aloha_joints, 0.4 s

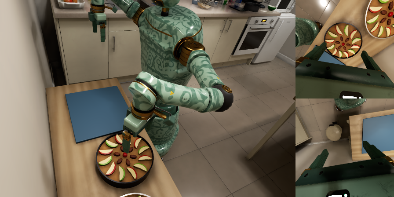R joints 140 43 -101 120 -95 110 -141, 406 -163 271, 0 0 -100, 0 100 0, 110. L joints 100 71 -70 88 139 -135 2, 502 477 197, 0 0 -100, 91 41 0, 110. Torso joints 224. Base. Camera 730 792 704, -46 -60 -65, -85 50 14
[1.745, 1.245, -1.229, 1.540, 2.430, -2.363, 0.029, 1.00, 2.438, 0.752, -1.754, 2.092, -1.663, 1.915, -2.462, 1.00, 0.224, 0.000, 0.000, 0.000]

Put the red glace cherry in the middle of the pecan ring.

[1.817, 1.240, -1.250, 1.508, 2.511, -2.460, 0.079, 1.00, 2.438, 0.752, -1.754, 2.092, -1.663, 1.916, -2.462, 1.00, 0.224, 0.000, 0.000, 0.000]
